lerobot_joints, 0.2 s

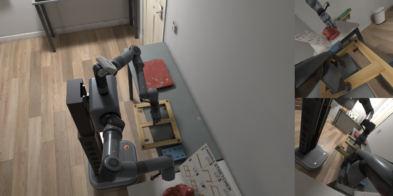R joints 67 121 -93 124 141 -59 -98, 325 -384 124, 0 0 -100, -2 100 0, 11, tips 17 27 124, 25 65 125, 6 44 75, -13 40 67. L joints 63 63 -91 135 58 -35 8, 370 2 66, 0 0 -100, -10 100 0, 30, tips 16 -15 123, 26 -78 125, 6 -44 75, -13 -40 67. Torso joints 662. Base. Camera 133 -909 1575, 12 60 -79, 98 -18 2
{"right_j1.pos": 67.4, "right_j2.pos": 120.6, "right_j3.pos": -92.5, "right_j4.pos": 124.5, "right_j5.pos": 141.1, "right_j6.pos": -59.2, "right_j7.pos": -98.2, "right_grip.pos": 11, "right_thumb_x.pos": 17.0, "right_thumb_y.pos": 27.1, "right_thumb_z.pos": 123.5, "right_index_x.pos": 25.2, "right_index_y.pos": 65.3, "right_index_z.pos": 125.1, "right_middle_x.pos": 5.6, "right_middle_y.pos": 43.7, "right_middle_z.pos": 74.7, "right_ring_x.pos": -13.1, "right_ring_y.pos": 40.4, "right_ring_z.pos": 66.5, "left_j1.pos": 63.4, "left_j2.pos": 63.0, "left_j3.pos": -91.0, "left_j4.pos": 135.0, "left_j5.pos": 57.6, "left_j6.pos": -35.1, "left_j7.pos": 8.3, "left_grip.pos": 31, "left_thumb_x.pos": 16.3, "left_thumb_y.pos": -14.7, "left_thumb_z.pos": 123.2, "left_index_x.pos": 26.4, "left_index_y.pos": -77.8, "left_index_z.pos": 124.6, "left_middle_x.pos": 5.6, "left_middle_y.pos": -43.9, "left_middle_z.pos": 74.7, "left_ring_x.pos": -13.1, "left_ring_y.pos": -40.1, "left_ring_z.pos": 66.6, "t1.pos": 661.6, "forward.pos": 0.0, "left.pos": 0.0, "turn_left.pos": 0.0}

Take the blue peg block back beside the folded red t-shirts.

{"right_j1.pos": 67.4, "right_j2.pos": 120.6, "right_j3.pos": -92.5, "right_j4.pos": 124.5, "right_j5.pos": 141.1, "right_j6.pos": -59.2, "right_j7.pos": -98.2, "right_grip.pos": 11, "right_thumb_x.pos": 17.0, "right_thumb_y.pos": 27.3, "right_thumb_z.pos": 123.5, "right_index_x.pos": 25.1, "right_index_y.pos": 65.2, "right_index_z.pos": 125.1, "right_middle_x.pos": 5.6, "right_middle_y.pos": 43.5, "right_middle_z.pos": 74.4, "right_ring_x.pos": -13.2, "right_ring_y.pos": 40.5, "right_ring_z.pos": 66.4, "left_j1.pos": 67.9, "left_j2.pos": 57.8, "left_j3.pos": -90.2, "left_j4.pos": 130.6, "left_j5.pos": 62.3, "left_j6.pos": -36.1, "left_j7.pos": 8.9, "left_grip.pos": 31, "left_thumb_x.pos": 16.4, "left_thumb_y.pos": -14.7, "left_thumb_z.pos": 123.2, "left_index_x.pos": 26.7, "left_index_y.pos": -77.3, "left_index_z.pos": 124.6, "left_middle_x.pos": 5.6, "left_middle_y.pos": -43.9, "left_middle_z.pos": 74.4, "left_ring_x.pos": -13.2, "left_ring_y.pos": -40.1, "left_ring_z.pos": 66.7, "t1.pos": 661.2, "forward.pos": 0.0, "left.pos": 0.0, "turn_left.pos": 0.0}
